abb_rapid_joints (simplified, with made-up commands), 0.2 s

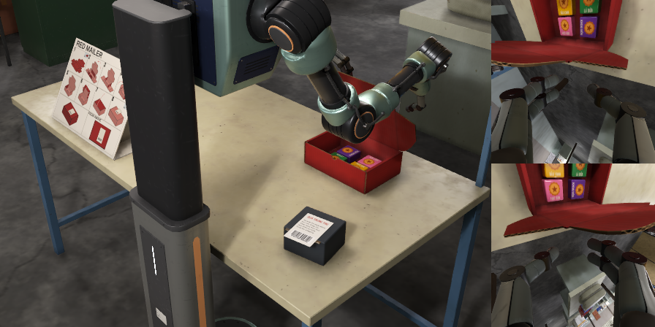R joints 27 0 81 30 -88 -87, 623 -114 245, 28 51 -81, -11 86 51, 40, tips 0 -29 146, 12 28 146, -12 29 147. L joints 26 0 81 31 -89 -87, 620 115 245, 29 -51 -81, 11 86 -51, 40, tips 0 29 146, 12 -28 147, -12 -28 147. Torso joints 872. Base. Camera -762 -1068 1048, 55 65 -52, 76 -65 -3
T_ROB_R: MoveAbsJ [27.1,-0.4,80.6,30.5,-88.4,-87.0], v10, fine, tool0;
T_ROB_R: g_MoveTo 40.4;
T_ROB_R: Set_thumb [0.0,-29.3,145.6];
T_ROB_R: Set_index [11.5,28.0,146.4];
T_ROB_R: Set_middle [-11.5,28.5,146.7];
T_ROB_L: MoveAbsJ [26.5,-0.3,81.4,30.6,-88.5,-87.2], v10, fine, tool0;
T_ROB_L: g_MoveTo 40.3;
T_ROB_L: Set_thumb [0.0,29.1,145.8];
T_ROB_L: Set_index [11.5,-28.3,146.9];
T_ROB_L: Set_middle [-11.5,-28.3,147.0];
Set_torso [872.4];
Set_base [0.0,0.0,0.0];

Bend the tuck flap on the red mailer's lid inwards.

T_ROB_R: MoveAbsJ [27.0,2.5,81.6,36.7,-91.3,-74.4], v150, fine, tool0;
T_ROB_R: g_MoveTo 32.2;
T_ROB_R: Set_thumb [0.0,-26.2,144.6];
T_ROB_R: Set_index [11.5,26.0,145.4];
T_ROB_R: Set_middle [-11.5,25.5,145.7];
T_ROB_L: MoveAbsJ [26.6,1.8,82.3,36.4,-91.5,-74.2], v150, fine, tool0;
T_ROB_L: g_MoveTo 30.5;
T_ROB_L: Set_thumb [0.0,25.0,144.8];
T_ROB_L: Set_index [11.5,-25.3,145.9];
T_ROB_L: Set_middle [-11.5,-24.3,146.0];
